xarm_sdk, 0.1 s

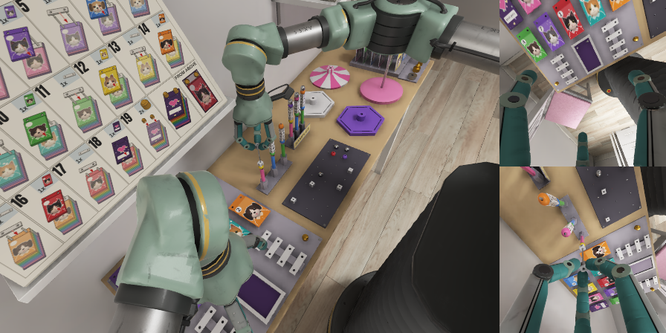R 599 -34 201, 0 6 -100, -52 85 5, 11, tips 0 -13 147, 12 7 146, -12 7 147. L 420 270 257, 0 0 -100, 0 -100 0, 142, tips 0 82 147, 71 -41 147, -71 -41 147. Camera 282 303 699, 45 -42 -79, -79 -59 -14
right.set_servo_cartesian([598.6, -33.6, 201.2, 177.2, 1.6, -148.9])
right.set_gripper_position(66)
right.move_thumb(0.0, -13.0, 146.7)
right.move_index(11.5, 6.7, 145.9)
right.move_middle(-12.3, 7.1, 146.8)
left.set_servo_cartesian([420.5, 270.2, 256.9, 180.0, 0.1, 0.0])
left.set_gripper_position(850)
left.move_thumb(0.0, 82.0, 146.6)
left.move_index(71.1, -41.0, 146.5)
left.move_middle(-71.1, -41.0, 146.5)

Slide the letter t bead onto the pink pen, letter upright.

right.set_servo_cartesian([598.8, -34.3, 180.8, 177.5, 1.4, -148.9])
right.set_gripper_position(0)
right.move_thumb(0.0, -7.6, 144.2)
right.move_index(8.6, 4.7, 144.1)
right.move_middle(-7.9, 2.6, 144.5)
left.set_servo_cartesian([420.5, 270.1, 256.9, 180.0, 0.1, 0.0])
